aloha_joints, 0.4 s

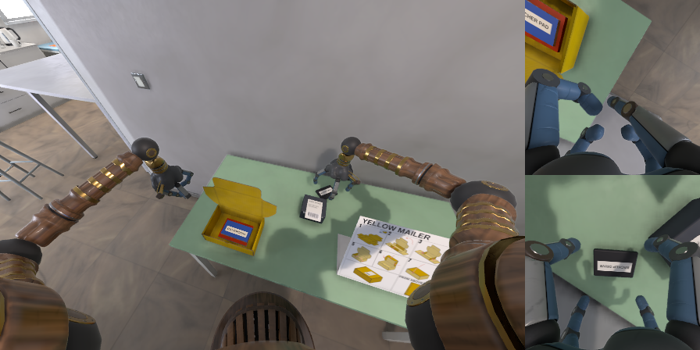R joints 61 75 -103 86 75 -77 -40, 697 -433 81, 0 1 -100, 35 94 0, 153, tips 0 -86 178, 86 0 179, 0 87 179, -86 0 179. L joints 69 65 -89 110 70 -96 1, 618 355 177, 1 -8 -100, -79 61 -6, 14, tips 0 -1 178, 34 0 132, 0 -34 132, -34 0 132. Torso joints 423. Base. Camera 116 -5 865, 66 -4 -75, -6 -100 0
[1.200, 1.131, -1.548, 1.913, 1.213, -1.674, 0.016, 0.07, 0.000, -0.001, 0.178, 0.034, 0.000, 0.132, 0.000, -0.034, 0.132, -0.034, 0.000, 0.132, 1.058, 1.301, -1.795, 1.508, 1.315, -1.336, -0.701, 0.78, 0.000, -0.086, 0.178, 0.086, 0.000, 0.179, 0.000, 0.087, 0.179, -0.086, 0.000, 0.179, 0.423, 0.000, 0.000, 0.000]

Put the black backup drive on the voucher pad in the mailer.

[1.200, 1.132, -1.548, 1.912, 1.213, -1.674, 0.016, 0.07, 0.000, 0.000, 0.179, 0.034, 0.000, 0.132, 0.000, -0.034, 0.132, -0.034, 0.000, 0.132, 1.055, 1.295, -1.802, 1.505, 1.299, -1.328, -0.697, 0.79, 0.000, -0.086, 0.178, 0.086, 0.000, 0.178, 0.000, 0.087, 0.179, -0.086, 0.000, 0.179, 0.423, 0.000, 0.000, 0.000]
